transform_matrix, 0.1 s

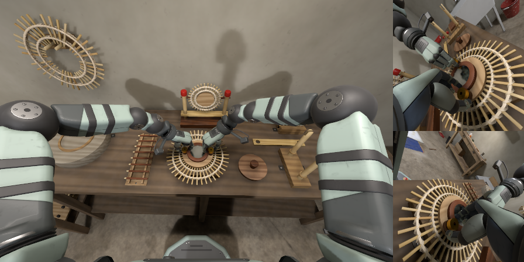R 497 -60 78, 1 0 -100, -29 96 -1, 19, tips 12 17 104, 13 62 105, 5 37 62, -9 34 56. L 499 50 76, -1 0 -100, -22 98 0, 19, tips 13 -17 104, 13 -61 105, 6 -36 62, -9 -34 55. Base. Head 0 50. Camera 133 1 649, 64 0 -77, 0 -100 0
right matrix: -0.958 -0.287 0.005 0.497 -0.287 0.958 -0.004 -0.060 -0.004 -0.006 -1.000 0.078; gripper: 0.019; thumb: 0.012 0.017 0.104; index: 0.013 0.062 0.105; middle: 0.005 0.037 0.062; ring: -0.009 0.034 0.056
left matrix: -0.975 -0.222 -0.012 0.499 -0.222 0.975 -0.001 0.050 0.012 0.002 -1.000 0.076; gripper: 0.019; thumb: 0.013 -0.017 0.104; index: 0.013 -0.061 0.105; middle: 0.006 -0.036 0.062; ring: -0.009 -0.034 0.055
base: 0.000 0.000 0.000
head: -0.001 0.879

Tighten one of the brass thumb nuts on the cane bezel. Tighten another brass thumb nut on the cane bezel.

right matrix: -0.735 -0.678 0.001 0.495 -0.678 0.735 -0.003 -0.061 0.002 -0.003 -1.000 0.078; gripper: 0.013; thumb: 0.012 0.021 0.104; index: 0.013 0.057 0.105
left matrix: -0.792 -0.610 -0.005 0.500 -0.610 0.792 0.006 0.050 0.000 0.007 -1.000 0.077; gripper: 0.013; thumb: 0.013 -0.021 0.104; index: 0.013 -0.056 0.105; middle: 0.006 -0.037 0.062; ring: -0.009 -0.034 0.054
